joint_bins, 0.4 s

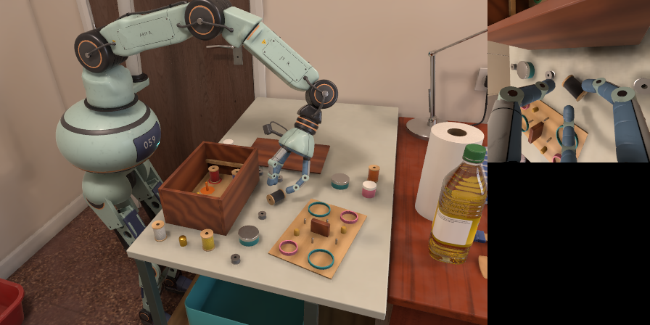R joints 0 64 60 -33 75 -43, 560 -133 854, -31 -52 -79, 41 68 -61, 45, tips 0 -31 147, 26 15 147, -27 15 147. Torso joints 303. Base. Camera 794 -931 1426, -33 79 -52, 94 34 -7

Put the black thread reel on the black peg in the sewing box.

128 140 119 129 126 132 82 128 128 128 128 128 128 128 128 128 128 128 128 128
